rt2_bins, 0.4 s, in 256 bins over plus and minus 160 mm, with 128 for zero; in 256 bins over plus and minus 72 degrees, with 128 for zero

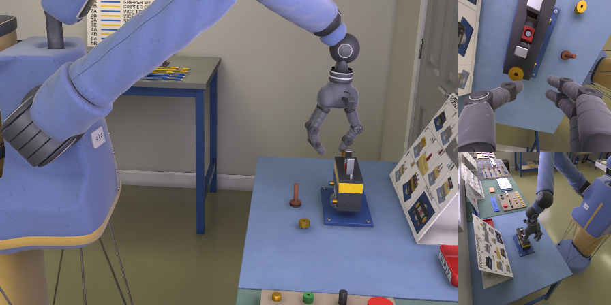R 762 49 143, -6 0 -100, -98 -18 6, 43, tips 0 -33 176, 15 33 178, -15 33 178. Base. Camera 500 -1492 680, -1 94 -34, 100 1 1

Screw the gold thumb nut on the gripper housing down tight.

0 140 116 128 128 128 128 179 128 127 128 128 128 128 128 128 128 128 128 128
